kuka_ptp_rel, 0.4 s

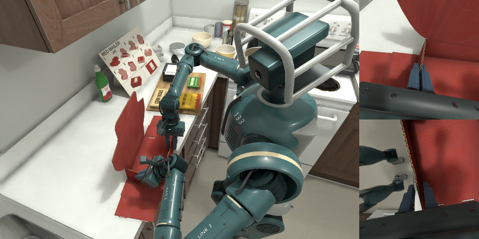R joints 96 27 -104 114 93 -67 -8, 366 -27 54, -3 18 -98, 100 5 -2, 20. L joints 58 48 -83 132 14 -82 82, 453 140 47, 76 -5 -65, -7 -100 1, 3. Torso joints 444. Base. Camera 170 554 788, 19 -70 -69, -97 -23 -3

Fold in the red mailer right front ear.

R: PTP_REL {A1 2.95, A2 5.29, A3 3.10, A4 4.38, A5 3.15, A6 -1.62, A7 1.15}
R: GRIP(20.5)
L: PTP_REL {A1 0.01, A2 -0.06, A3 -0.01, A4 0.01, A5 -0.01, A6 -0.08, A7 0.00}
L: GRIP(5.5)
